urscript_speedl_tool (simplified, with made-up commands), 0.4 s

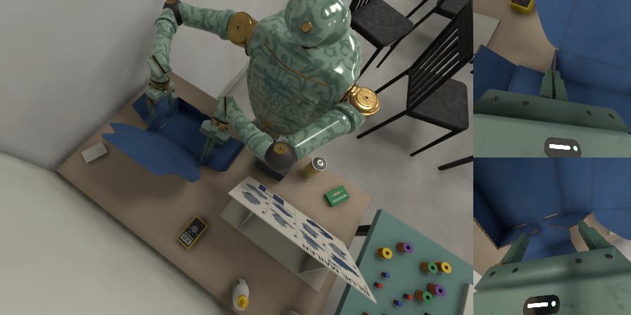R -269 797 514, -17 95 -26, -54 -31 -78, 97. L -71 813 325, -38 68 -62, -84 2 54, 2. Base. Camera 897, 6 93 35, 100 -7 0

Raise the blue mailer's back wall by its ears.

right: speedl(in_tool([0.001, 0.001, 0.021, 0.35, 0.01, 0.00]), a=5)
right: rq_move(26)
left: speedl(in_tool([-0.003, 0.000, -0.001, 0.00, 0.01, 0.00]), a=5)
left: rq_move(255)
set_base([0.000, 0.000, 0.000])
